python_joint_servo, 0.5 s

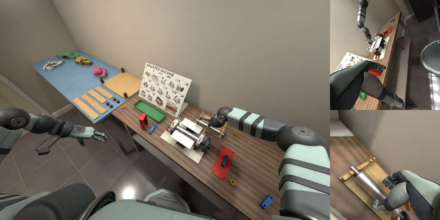R joints 92 31 66 84 56 31 -10, 599 -208 54, 3 8 -100, 89 -46 -1, 50, tips 13 8 105, 18 70 106, 3 71 105, -10 72 102. L joints 117 106 81 116 84 -30 -138, 299 395 184, 0 0 -100, -42 91 0, 81, tips 13 9 104, 20 -87 105, 6 -88 105, -8 -34 55. Torso joints 815. Base. Camera 131 16 686, 65 12 -75, 18 -98 0
right.servo_j([1.608, 0.534, 1.145, 1.463, 0.981, 0.545, -0.173])
right.gripper.move(0.050)
right.move_thumb(0.013, 0.008, 0.105)
right.move_index(0.018, 0.070, 0.106)
right.move_middle(0.003, 0.071, 0.105)
right.move_ring(-0.010, 0.072, 0.102)
left.servo_j([2.034, 1.849, 1.408, 2.031, 1.458, -0.523, -2.405])
left.gripper.move(0.081)
left.move_thumb(0.013, 0.009, 0.104)
left.move_index(0.020, -0.087, 0.105)
left.move_middle(0.006, -0.088, 0.105)
left.move_ring(-0.008, -0.034, 0.055)
torso.move(0.815)
base.move(0.000, 0.000, 0.000)

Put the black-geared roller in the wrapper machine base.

right.servo_j([1.575, 0.520, 1.123, 1.436, 0.932, 0.557, -0.187])
right.gripper.move(0.051)
right.move_index(0.018, 0.071, 0.106)
left.move_middle(0.006, -0.088, 0.106)
left.move_ring(-0.008, -0.034, 0.056)
